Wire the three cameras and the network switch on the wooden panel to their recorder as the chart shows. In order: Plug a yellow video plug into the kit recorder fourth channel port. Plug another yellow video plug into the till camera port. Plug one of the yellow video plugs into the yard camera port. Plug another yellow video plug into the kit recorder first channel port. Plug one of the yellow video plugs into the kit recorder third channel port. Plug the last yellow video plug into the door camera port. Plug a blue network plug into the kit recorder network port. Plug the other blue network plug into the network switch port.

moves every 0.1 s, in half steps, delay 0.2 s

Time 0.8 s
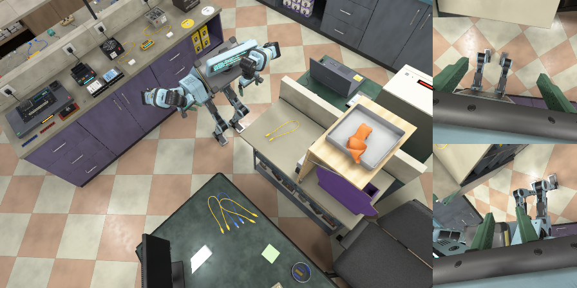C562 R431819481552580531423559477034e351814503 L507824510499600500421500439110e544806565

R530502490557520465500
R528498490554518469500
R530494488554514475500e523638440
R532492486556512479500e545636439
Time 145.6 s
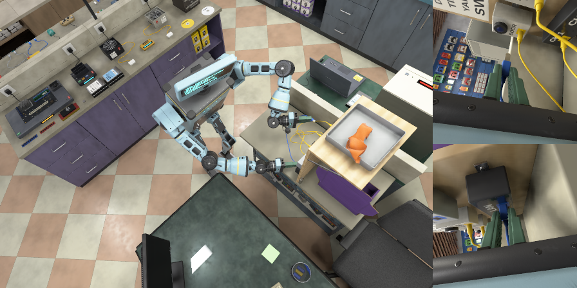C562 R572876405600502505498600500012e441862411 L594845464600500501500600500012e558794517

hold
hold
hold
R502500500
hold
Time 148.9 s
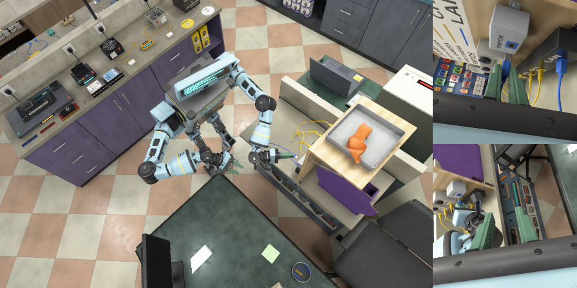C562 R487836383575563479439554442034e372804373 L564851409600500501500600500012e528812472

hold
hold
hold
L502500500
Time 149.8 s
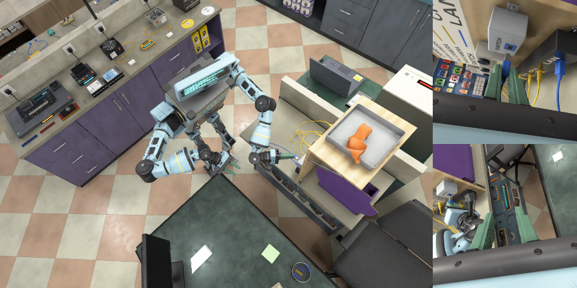C562 R483834382570567475435546439034e371800373 L565851409600500501500600499012e528813472

L506500494500500500500
hold
hold
hold
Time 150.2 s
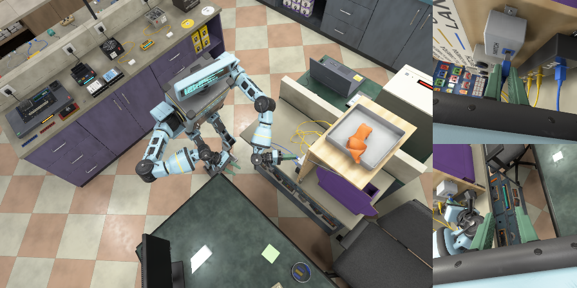C562 R484834382570567475435546439034e371800373 L568852407600500501500600500012e527814471

hold
L502500498
L504500496
L504500494
L506500492
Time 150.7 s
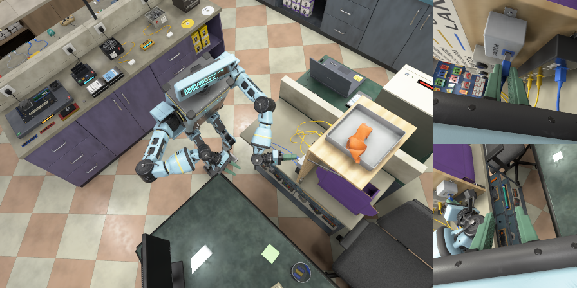C562 R484834382570567475435546439034e371800373 L568852407600500501500600500012e527814471

L508500492
L510500490
L512500488
L510500486
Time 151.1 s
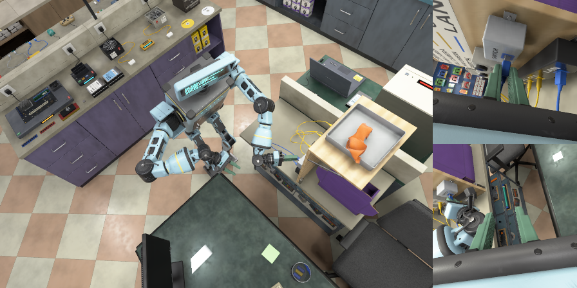C562 R483834382570567475435546439034e371800373 L569852406600500502500600499012e526815470

L510500484
L512500482
L508500486
L508500486
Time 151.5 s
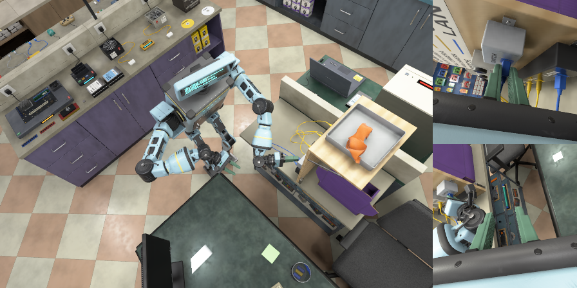C562 R483834382570567475435546439034e371800373 L570852404600500503500600500012e524816469

hold
hold
L504500496
L500500502
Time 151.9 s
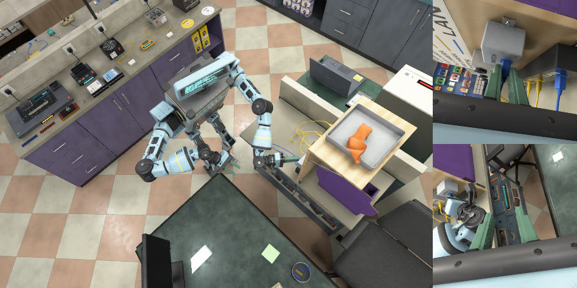C562 R483834382570567475435546439034e371800373 L570852404600500504500600500012e524817469

L500500504
hold
hold
hold
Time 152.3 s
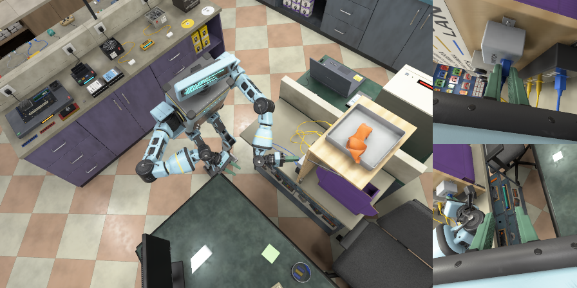C562 R484834381570567475435546439034e371800373 L570852404600500501500600500012e526815470

L498500502
Le506514502
Le516532510
Le518540514
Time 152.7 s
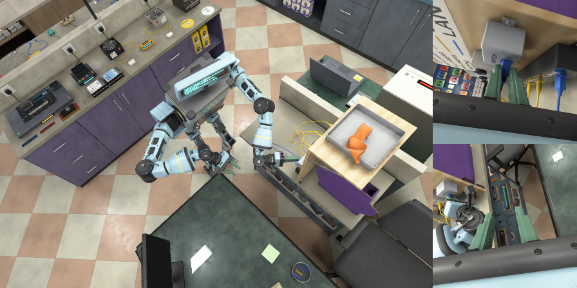C562 R484834382570567475435546439034e371800373 L570852404600500501500600500012e526815470

Le516544514
Le512546514
L500500504500498500500e508546512
Le504544512
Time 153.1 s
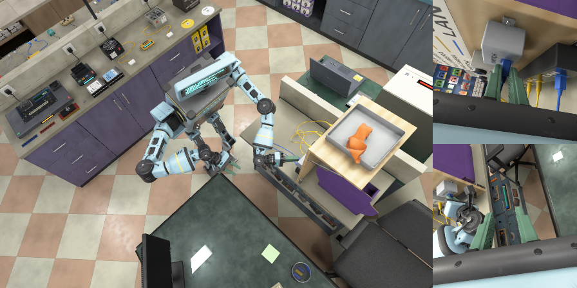C562 R484834382570567475435546439034e371800373 L570852404600500501500600499012e529823473

Le502546512
Le498546512
L500502504e494546510
Le490546510
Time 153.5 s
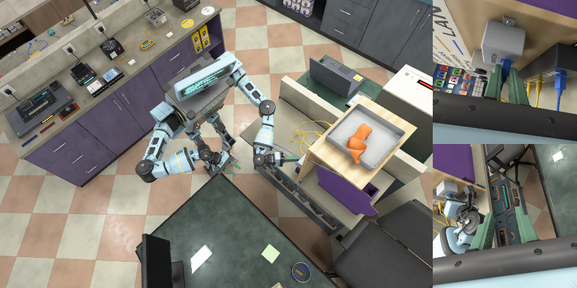C562 R484834382570567475435546439034e371800373 L570852404600500500500600499012e531832476

L500502506e490548510
L500502506502498500500e486546508
Le482544506
Le476542504
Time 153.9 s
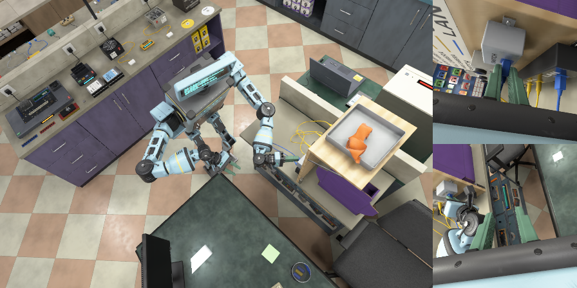C562 R484834382570567475435546439034e371800373 L570852404600500500500600499012e529842478

Le474542504
L500502506500496500500e470540502
Le468540502
Le466538501
